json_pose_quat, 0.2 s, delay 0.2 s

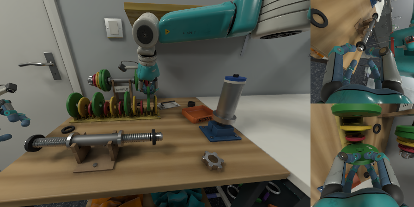R 585 -98 126, 43 -7 -90, 51 -80 30, 14, tips 0 -14 121, 14 0 122, 0 14 122, -14 0 121. L 464 277 97, -33 -84 -43, 24 -51 82, 33, tips 0 18 121, 28 0 123, 0 -28 123, -28 0 123. Base. Head -14 24. Camera 167 -22 253, 89 -22 -40, -25 -97 0
{"right": {"position": [0.585, -0.098, 0.126], "rotation": [0.101, 0.929, 0.298, 0.197], "gripper": 0.014, "thumb": [0.000, -0.014, 0.121], "index": [0.014, 0.000, 0.122], "middle": [0.000, 0.014, 0.122], "ring": [-0.014, 0.000, 0.121]}, "left": {"position": [0.464, 0.277, 0.097], "rotation": [0.493, 0.844, 0.020, -0.210], "gripper": 0.033, "thumb": [0.000, 0.018, 0.121], "index": [0.028, 0.000, 0.123], "middle": [0.000, -0.028, 0.123], "ring": [-0.028, 0.000, 0.123]}, "base": [0.000, 0.000, 0.000], "head": [-0.248, 0.415]}

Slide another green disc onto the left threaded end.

{"right": {"position": [0.511, -0.087, 0.158], "rotation": [0.109, 0.919, 0.314, 0.212], "gripper": 0.000, "thumb": [0.000, 0.004, 0.110], "index": [-0.015, 0.000, 0.101], "middle": [0.000, -0.014, 0.102], "ring": [0.013, 0.000, 0.103]}, "left": {"position": [0.508, 0.256, 0.115], "rotation": [0.341, 0.924, -0.141, -0.098], "gripper": 0.041, "thumb": [0.000, 0.027, 0.123], "index": [0.027, 0.000, 0.123], "middle": [0.000, -0.027, 0.123], "ring": [-0.027, 0.000, 0.123]}}
